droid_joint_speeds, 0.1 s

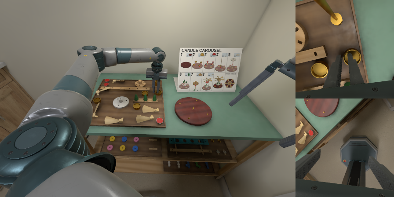R joints 99 29 -65 115 -65 97 -76, 453 -45 310, -10 25 -96, -20 -95 -22, 128. L joints 86 55 -94 85 -92 83 -117, 654 431 30, 0 0 -100, 54 -84 0, 17. Torso joints 657. Base. Head 40 43. Camera 119 55 568, 56 47 -68, 64 -77 0

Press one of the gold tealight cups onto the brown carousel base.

[0.00, 0.00, 0.00, 0.00, 0.00, 0.00, 0.00, 0.00, 0.00, 0.00, 0.00, 0.00, 0.00, 0.00, 0.00, 1.00, 0.000, 0.000, 0.000, 0.00, 0.00, 0.00]
